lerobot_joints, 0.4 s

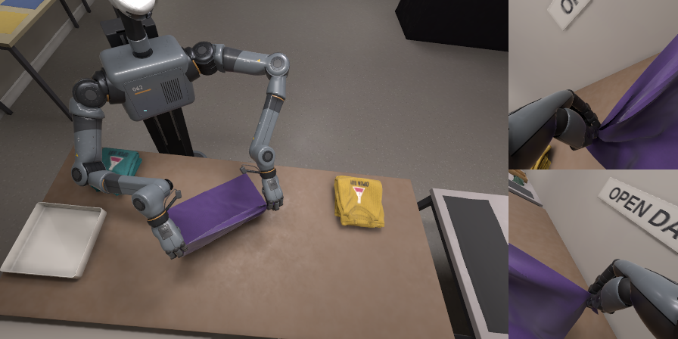R joints 32 34 -30 104 15 -73 43, 667 -159 211, 21 1 -98, 98 3 21, 0, tips 16 43 124, 24 53 126, 6 50 126, -13 48 121. L joints 77 71 -102 105 29 -35 88, 662 210 160, 16 -3 -99, -98 9 -16, 0, tips 16 -47 120, 24 -55 124, 6 -58 124, -13 -54 121. Torso joints 699. Base. Camera 908 -82 1085, -39 30 -87, 50 86 7
{"right_j1.pos": 31.7, "right_j2.pos": 33.9, "right_j3.pos": -30.2, "right_j4.pos": 104.5, "right_j5.pos": 15.1, "right_j6.pos": -72.9, "right_j7.pos": 42.5, "right_grip.pos": 0, "right_thumb_x.pos": 16.4, "right_thumb_y.pos": 43.5, "right_thumb_z.pos": 124.0, "right_index_x.pos": 24.0, "right_index_y.pos": 53.3, "right_index_z.pos": 125.6, "right_middle_x.pos": 5.6, "right_middle_y.pos": 50.1, "right_middle_z.pos": 126.0, "right_ring_x.pos": -12.6, "right_ring_y.pos": 47.9, "right_ring_z.pos": 121.3, "left_j1.pos": 77.3, "left_j2.pos": 71.1, "left_j3.pos": -101.8, "left_j4.pos": 105.1, "left_j5.pos": 29.4, "left_j6.pos": -35.1, "left_j7.pos": 87.6, "left_grip.pos": 0, "left_thumb_x.pos": 15.7, "left_thumb_y.pos": -46.6, "left_thumb_z.pos": 120.2, "left_index_x.pos": 24.2, "left_index_y.pos": -55.2, "left_index_z.pos": 123.7, "left_middle_x.pos": 5.6, "left_middle_y.pos": -58.1, "left_middle_z.pos": 123.6, "left_ring_x.pos": -13.2, "left_ring_y.pos": -53.6, "left_ring_z.pos": 121.0, "t1.pos": 698.7, "forward.pos": 0.0, "left.pos": 0.0, "turn_left.pos": 0.0}

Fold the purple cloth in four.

{"right_j1.pos": 30.5, "right_j2.pos": 35.3, "right_j3.pos": -29.7, "right_j4.pos": 108.9, "right_j5.pos": 15.2, "right_j6.pos": -75.7, "right_j7.pos": 43.6, "right_grip.pos": 0, "right_thumb_x.pos": 20.8, "right_thumb_y.pos": 74.0, "right_thumb_z.pos": 109.0, "right_index_x.pos": 22.0, "right_index_y.pos": 34.1, "right_index_z.pos": 117.1, "right_middle_x.pos": 5.6, "right_middle_y.pos": 39.4, "right_middle_z.pos": 120.3, "right_ring_x.pos": -13.2, "right_ring_y.pos": 48.1, "right_ring_z.pos": 121.2, "left_j1.pos": 77.6, "left_j2.pos": 74.6, "left_j3.pos": -101.2, "left_j4.pos": 110.5, "left_j5.pos": 28.2, "left_j6.pos": -37.7, "left_j7.pos": 88.6, "left_grip.pos": 0, "left_thumb_x.pos": 20.0, "left_thumb_y.pos": -64.5, "left_thumb_z.pos": 111.1, "left_index_x.pos": 23.5, "left_index_y.pos": -42.4, "left_index_z.pos": 118.1, "left_middle_x.pos": 5.6, "left_middle_y.pos": -53.1, "left_middle_z.pos": 120.9, "left_ring_x.pos": -13.3, "left_ring_y.pos": -54.0, "left_ring_z.pos": 121.0, "t1.pos": 701.3, "forward.pos": 0.0, "left.pos": 0.0, "turn_left.pos": 0.0}
